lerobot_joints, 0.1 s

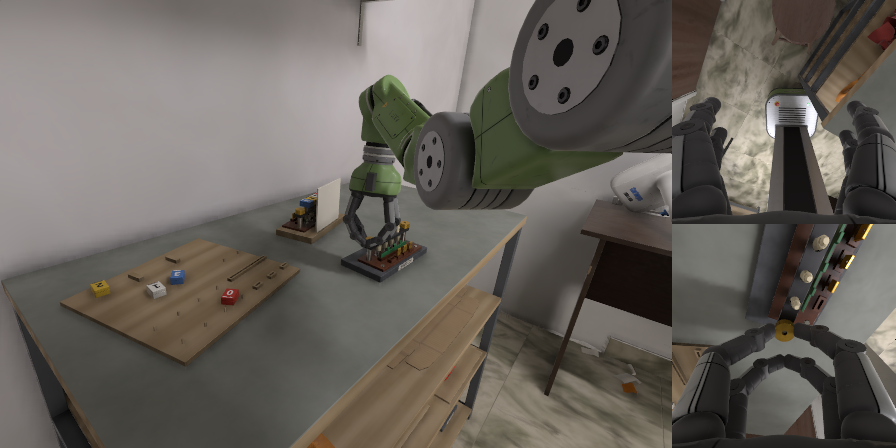R joints 71 -24 70 57 129 141 -115, 213 -532 74, 2 12 -99, -99 17 0, 14, tips 19 -14 146, 18 16 146, -18 5 142, -18 -5 142. L joints -18 -22 84 56 105 165 -148, 452 78 190, 0 0 -100, 0 -100 0, 126, tips 18 74 147, 18 -74 147, -18 -74 147, -18 74 147. Torso joints 805. Base. Camera 190 102 357, 13 -92 -37, -99 -16 6
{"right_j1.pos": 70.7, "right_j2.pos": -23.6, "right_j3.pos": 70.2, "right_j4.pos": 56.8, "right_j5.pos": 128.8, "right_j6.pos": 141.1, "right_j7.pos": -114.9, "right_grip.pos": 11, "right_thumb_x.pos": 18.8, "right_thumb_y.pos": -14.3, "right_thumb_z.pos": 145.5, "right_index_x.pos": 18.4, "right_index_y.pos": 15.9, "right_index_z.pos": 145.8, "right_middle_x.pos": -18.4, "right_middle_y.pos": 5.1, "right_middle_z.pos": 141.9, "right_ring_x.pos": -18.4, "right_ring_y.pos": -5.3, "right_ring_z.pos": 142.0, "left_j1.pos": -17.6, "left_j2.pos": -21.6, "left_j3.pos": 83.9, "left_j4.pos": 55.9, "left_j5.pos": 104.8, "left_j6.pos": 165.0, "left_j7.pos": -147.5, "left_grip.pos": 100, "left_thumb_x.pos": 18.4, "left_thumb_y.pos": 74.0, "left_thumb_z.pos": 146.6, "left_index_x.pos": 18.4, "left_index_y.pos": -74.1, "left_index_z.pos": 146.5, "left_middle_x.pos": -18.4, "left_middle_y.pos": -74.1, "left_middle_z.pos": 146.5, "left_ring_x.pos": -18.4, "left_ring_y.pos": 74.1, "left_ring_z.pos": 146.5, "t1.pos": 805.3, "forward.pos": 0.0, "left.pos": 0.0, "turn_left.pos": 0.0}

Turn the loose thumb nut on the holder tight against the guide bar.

{"right_j1.pos": 71.3, "right_j2.pos": -21.3, "right_j3.pos": 63.0, "right_j4.pos": 64.7, "right_j5.pos": 130.5, "right_j6.pos": 142.2, "right_j7.pos": -86.1, "right_grip.pos": 0, "right_thumb_x.pos": 18.8, "right_thumb_y.pos": 1.0, "right_thumb_z.pos": 139.1, "right_index_x.pos": 18.4, "right_index_y.pos": -9.2, "right_index_z.pos": 134.4, "right_middle_x.pos": -18.4, "right_middle_y.pos": -7.8, "right_middle_z.pos": 135.5, "right_ring_x.pos": -18.4, "right_ring_y.pos": 8.2, "right_ring_z.pos": 135.6, "left_j1.pos": -17.6, "left_j2.pos": -21.6, "left_j3.pos": 84.1, "left_j4.pos": 55.8, "left_j5.pos": 104.8, "left_j6.pos": 165.0, "left_j7.pos": -147.6, "left_grip.pos": 100, "left_thumb_x.pos": 18.4, "left_thumb_y.pos": 74.0, "left_thumb_z.pos": 146.6, "left_index_x.pos": 18.4, "left_index_y.pos": -74.1, "left_index_z.pos": 146.5, "left_middle_x.pos": -18.4, "left_middle_y.pos": -74.1, "left_middle_z.pos": 146.5, "left_ring_x.pos": -18.4, "left_ring_y.pos": 74.1, "left_ring_z.pos": 146.5, "t1.pos": 805.1, "forward.pos": 0.1, "left.pos": 0.1, "turn_left.pos": 0.0}
